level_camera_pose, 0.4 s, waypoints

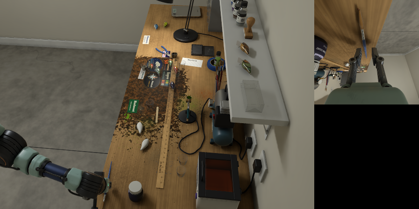R -216 1055 656, 2 85 53, -100 0 5, 28. Base. Camera 1088, 0 69 73, 100 1 0
R446764414502585553400500505028 B500500500

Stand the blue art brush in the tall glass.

R447764401502585552400500505028
